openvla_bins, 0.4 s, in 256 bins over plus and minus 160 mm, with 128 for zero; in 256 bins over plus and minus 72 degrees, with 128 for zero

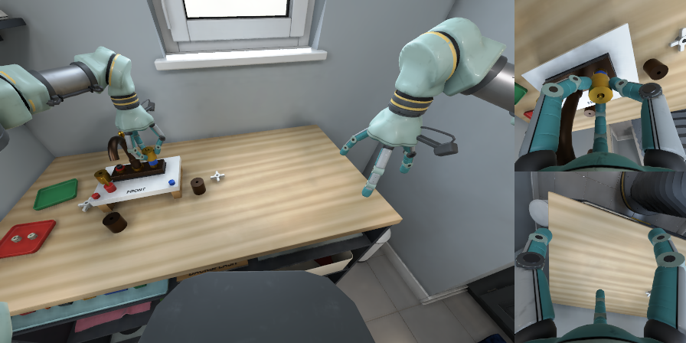R 277 -7 454, 0 73 69, -100 1 -1, 142, tips 0 -82 147, 71 41 147, -71 41 147. L -350 -63 600, -1 76 64, 93 -23 29, 30, tips 0 23 146, 20 -11 146, -20 -11 146. Base. Camera 510, 0 -72 -69

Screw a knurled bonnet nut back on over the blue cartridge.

128 128 128 128 128 128 255 128 128 128 128 128 128 128 128 128 128 130 130 128 128 128 28 128 128 128 128 128 128 128 128 128 128 128 128
